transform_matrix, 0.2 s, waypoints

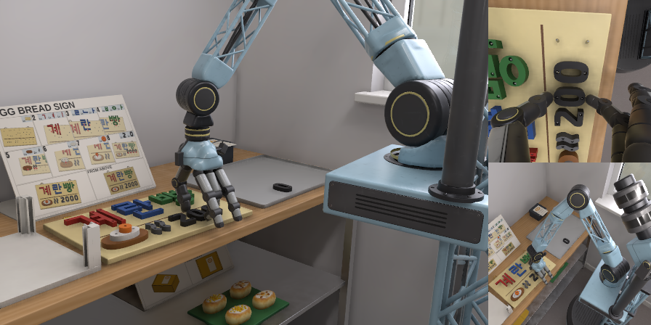R 549 161 41, 0 -1 -100, -99 14 0, 60, tips 0 -43 176, 30 109 169, 0 40 178, -30 109 169. Camera -266 1140 490, 55 -80 -25, -82 -58 3
matrix: -0.144 -0.990 0.000 0.549 -0.989 0.144 -0.011 0.161 0.011 -0.002 -1.000 0.041; gripper: 0.060; thumb: 0.000 -0.043 0.176; index: 0.030 0.109 0.169; middle: 0.000 0.040 0.178; ring: -0.030 0.109 0.169

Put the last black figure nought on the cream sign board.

matrix: -0.144 -0.990 0.001 0.548 -0.989 0.144 -0.011 0.158 0.011 -0.002 -1.000 0.058; gripper: 0.066; thumb: 0.000 -0.046 0.176; index: 0.030 0.113 0.167; middle: 0.000 0.043 0.178; ring: -0.030 0.113 0.167
